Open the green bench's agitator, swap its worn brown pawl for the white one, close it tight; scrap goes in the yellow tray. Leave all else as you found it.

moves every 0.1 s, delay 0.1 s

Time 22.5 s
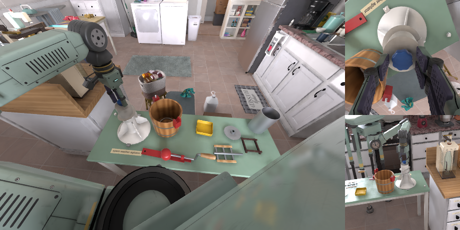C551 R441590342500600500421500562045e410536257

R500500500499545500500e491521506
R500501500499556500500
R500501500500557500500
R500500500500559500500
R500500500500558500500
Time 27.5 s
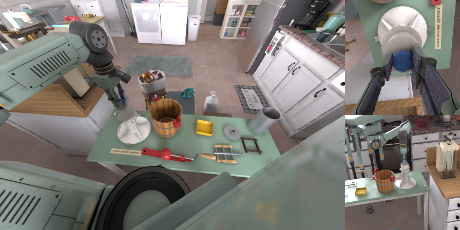C551 R441590342500600500485500401031e408541258

R500499500500441500500e500499500
R500499500500440500500e499502500
R500499500500441500500e501496498
R500499500500442500500e500500499
R500498500501442500500e500500499
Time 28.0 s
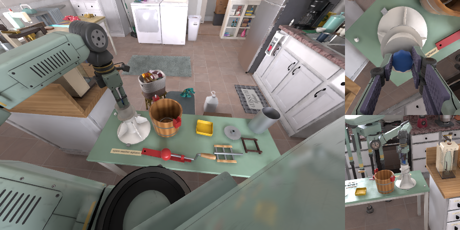C551 R441590342500600500578500438031e408541258

R500498500500441500500e499503500
R500498500500442500500e500498499
R500498500501441500500e500499499
R500498500500441500500e501497499
R500498500500441500500e500500500
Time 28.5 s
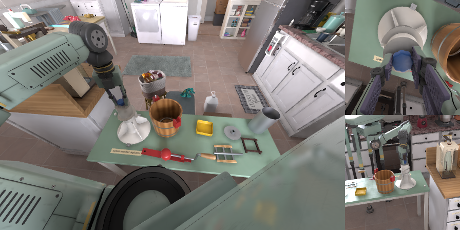C551 R441590342500600500593500536031e408541258

R500498500500441500500e499502501
R500498500500440500500e500500500
R500498500500442500500e501499500
R500497500500441500500e501497499
R500497500500441500500e500499500
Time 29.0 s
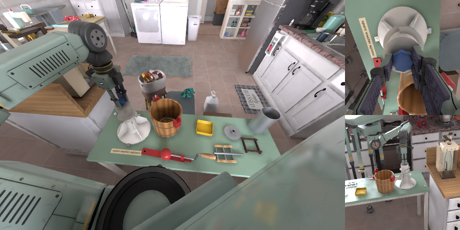C551 R441590342500600500514500599031e408541258

R501497500500442501500e501497500
R501497500500442501500
R500497500500446500500
R500497500500464500500
hold
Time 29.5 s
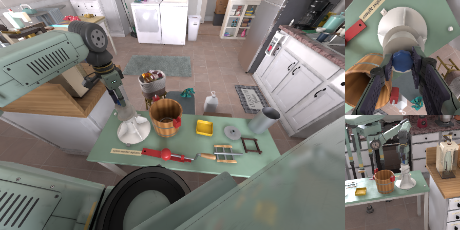C551 R441590342500600500425500566031e410537257

R500497500500498500500
hold
R500497500500500500514
hold
hold
hold
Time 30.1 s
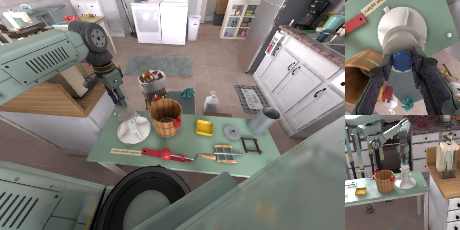C551 R441590342500600500421500562035e411535257

R500501500
hold
R500500500500504500500
R500500500500523500500
R500501500500544500500e491521506
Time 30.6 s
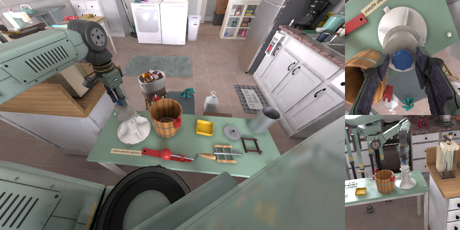C551 R441589342500600500423500563045e411535257

R500501500500556500500
R500501500500559500500
R500500500500559500500
R500500500500558500500
R500500500500558500500e496513505
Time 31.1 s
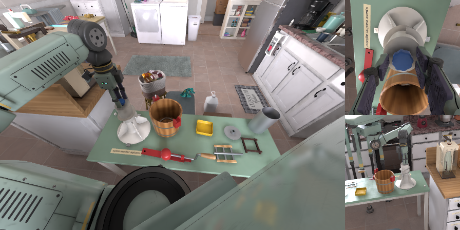C551 R441589342500600500504500600045e406546260

R500501500500559500500e498507503
R500500500500559501500e500499500
R500500500500558501500e501498500
R500500500500558500500e501497499
R500501500500559500500e500500500
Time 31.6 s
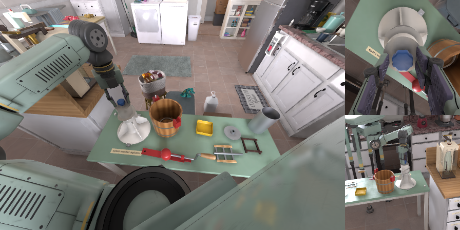C551 R441590342499600500588500547045e406549261

R500500500500558500500e499504501
R500500500500559500500e500501501
R500500500500558500500e500501501
R500500500500557500500e501497499
R500501500500559500500e500500500
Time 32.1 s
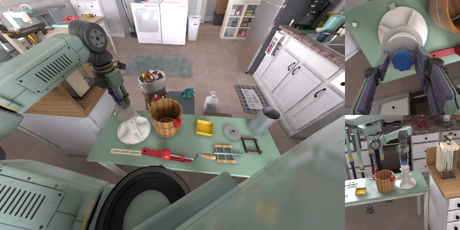C551 R441590342500600500585500447045e405550261

R500500500500559500500e501497499
R500500500500560500500
R500500500500559500500e500500500
R500501500500558500500e500500501
R500500500500558501500e502494499
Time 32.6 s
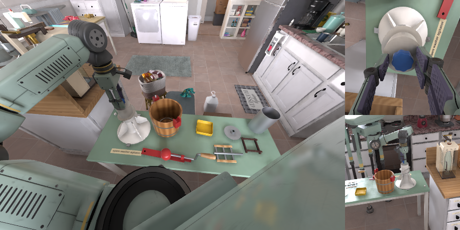C551 R441590342500600500496500400045e405550261

R500501500500558500500e500501501
R500500500499558500500e500500501
R500500500500558500500e500501501
R500500500500559500500
R500500500500560500500e499503501
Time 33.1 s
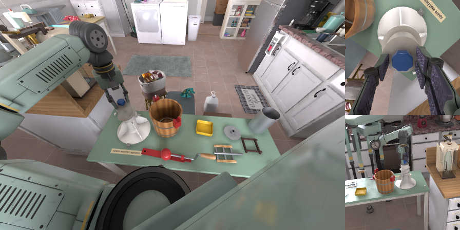C551 R441590342500600500412500452045e406549261

R500501500500556500500e500501501
R500500500500536500500
hold
R500500500
hold
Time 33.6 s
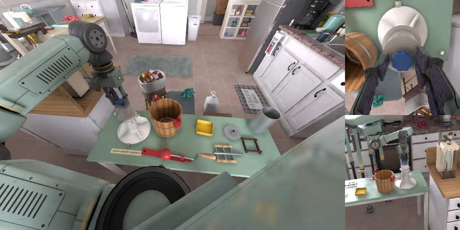C551 R441590342500600500403500525045e405551262

R500500500500500500460
R500500500500500500460
R500500500500500500460
R500500500500500500460
hold
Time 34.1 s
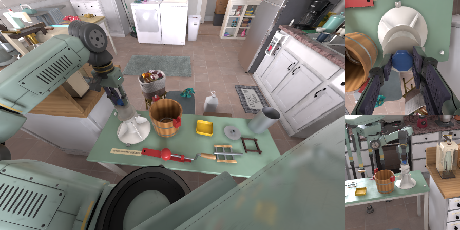C551 R441590342500600500403500525032e405552262

hold
hold
hold
R500500500500496501500
R500500500500477501500
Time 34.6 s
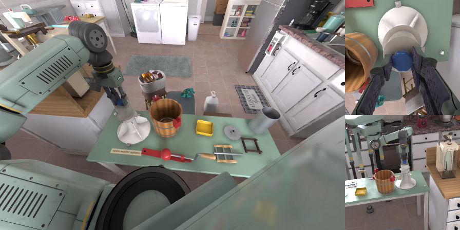C551 R441590342500600500403500524031e405552262

R500500500500455500500
R500500500500443500500
R500500500500442500500e508475493
R500499500500441500500
R500499500500442500500e504489497
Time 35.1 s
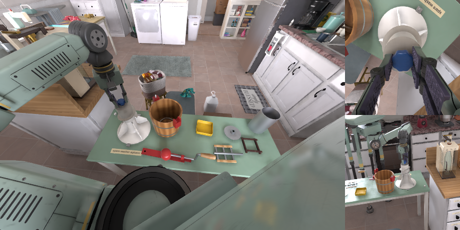C551 R441590342500600500417500445031e407544259

R500499500500441500500e501498500
R500499500500442500500e499503501
R500499500500441500500e500499500
R500499500500442500500e500500500
R500499500500440500500e501497499
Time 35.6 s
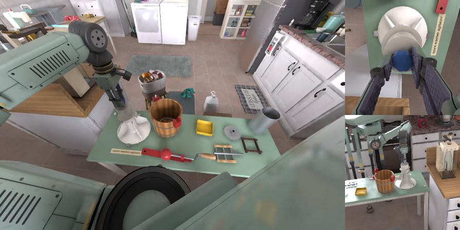C551 R441590342500600500505500400031e408541258

R500499500500440500500e500500500
R501499500500441500500e499502501
R500499500500443500500e500501500
R500498500500442500500e500500500
R500498500500441500500e501498499
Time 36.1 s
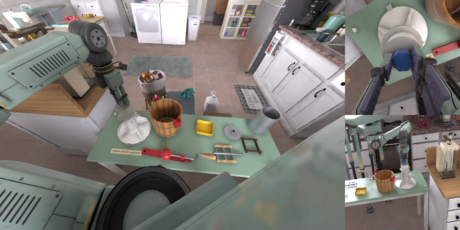C551 R441590342500600500589500455031e408541258

R501498500500441500500e500499500
R500498500500442500500e501497500
R500498500500441500500e499502501
R500498500500441500500e501498499
R500498500500442500500e500500500
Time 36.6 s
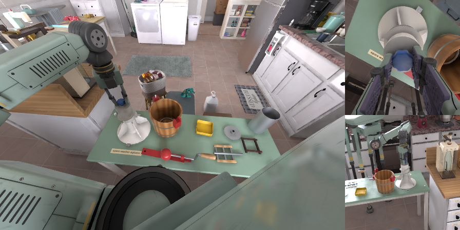C551 R441590342500600500583500555031e408541258

R500498500500440500500e500499500
R500498500500442500500e499502501
R500498500500441501500e501498500
R500497500500441500500e501499500
R500497500500441500500e503492498
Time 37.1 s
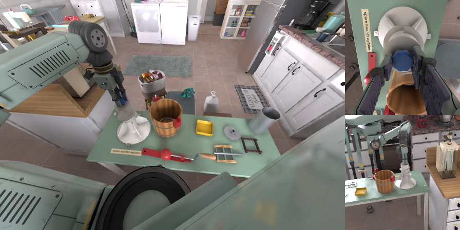C551 R441590342500600500494500600031e408541258

R500497500500441500500e506486497
R500497500500444501500e503492498
R500497500500465501500
R500497500500486500500
hold
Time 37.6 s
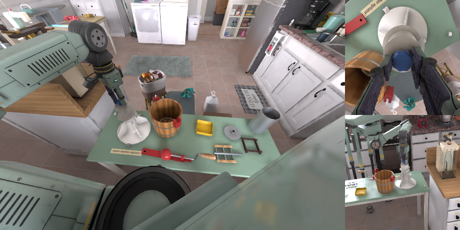C551 R441590342500600500422500562031e409538257

hold
R500497500500500500513
hold
hold
hold
hold
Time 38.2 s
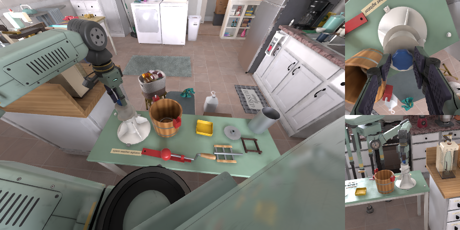C551 R441589342500600500421500562042e409538258

hold
R500501499500513500500
R500501500500535500500e493517504
R500500500500552500500
R500500500500557500500
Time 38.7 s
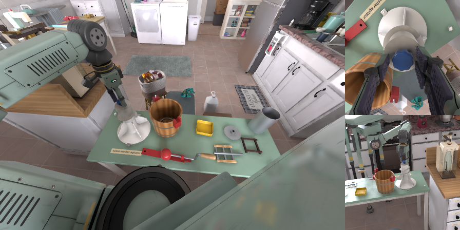C551 R441589342500600500437500578044e408541258

R500500500500558500500
R500501500500559500500
R500501500500559500500e498507503
R500500500500558501500e501498500
R500500500500557501500e501496499
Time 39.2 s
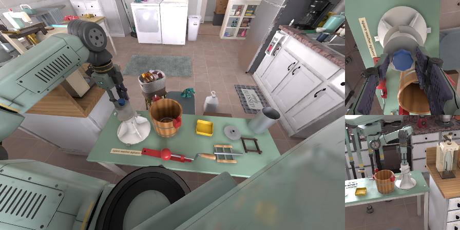C551 R441590342501600500535500594044e405550261

R500500500500557500500e500499499
R500500500500559500500e500499499
R500500500500560500500e499504501
R500500500500559500500e500500500
R500501500500559500500e499503500
